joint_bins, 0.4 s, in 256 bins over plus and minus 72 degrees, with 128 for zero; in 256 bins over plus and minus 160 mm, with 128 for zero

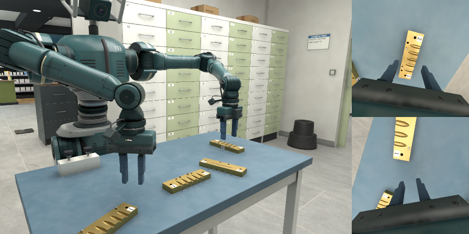R joints 93 19 -114 70 -79 69 -86, 550 -111 52, 0 0 -100, -71 -71 0, 30. L joints 94 69 -112 98 -91 72 31, 439 389 57, 0 0 -100, -3 100 0, 60. Torso joints 431. Base. Camera 1056 -373 320, -77 61 -19, 62 79 0

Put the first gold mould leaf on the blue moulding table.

126 131 129 117 130 129 127 140 128 128 128 128 128 128 128 138 128 128 128 128
